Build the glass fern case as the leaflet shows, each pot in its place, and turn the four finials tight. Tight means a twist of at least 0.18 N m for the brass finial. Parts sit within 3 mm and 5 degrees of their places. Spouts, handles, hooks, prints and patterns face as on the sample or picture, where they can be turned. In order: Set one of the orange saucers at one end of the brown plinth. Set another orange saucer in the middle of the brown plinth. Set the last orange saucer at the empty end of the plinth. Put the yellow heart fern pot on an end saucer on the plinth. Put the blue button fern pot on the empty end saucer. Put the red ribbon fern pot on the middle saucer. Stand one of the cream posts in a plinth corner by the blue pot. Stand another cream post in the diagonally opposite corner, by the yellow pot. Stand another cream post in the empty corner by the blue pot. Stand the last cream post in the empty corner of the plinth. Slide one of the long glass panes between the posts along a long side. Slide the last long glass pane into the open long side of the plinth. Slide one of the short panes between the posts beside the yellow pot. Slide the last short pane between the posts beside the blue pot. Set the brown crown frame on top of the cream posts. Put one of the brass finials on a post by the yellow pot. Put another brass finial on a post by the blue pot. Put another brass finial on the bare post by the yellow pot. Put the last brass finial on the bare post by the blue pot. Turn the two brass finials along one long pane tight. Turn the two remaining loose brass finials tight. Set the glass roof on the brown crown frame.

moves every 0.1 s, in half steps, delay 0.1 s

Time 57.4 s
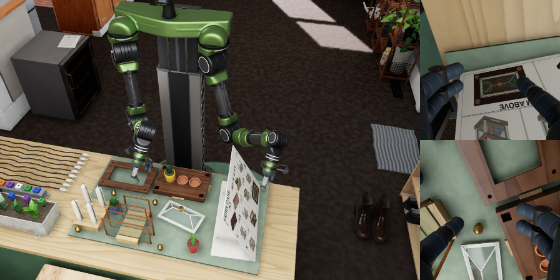C544 R418828533499600500549501587063t500459645i512539647m488539647e406820617 L568833529500600501456501410063t500541645i512461647m488460647e528821604

R409500387496512502500
R415514392497514500500
R418530406499518499500
R421546432500520497500
R428556457500522497500
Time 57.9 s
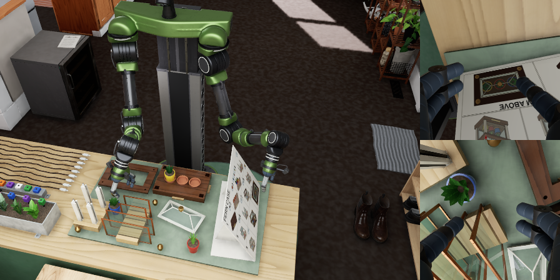C544 R400831511499600499558501582063t500459645i512539647m488539647e401812603 L568833529500600501456501410063t500541645i512461647m488460647e528821604

R444552481500520500500
R459542497500516500500
R477526504500510500500
hold
hold
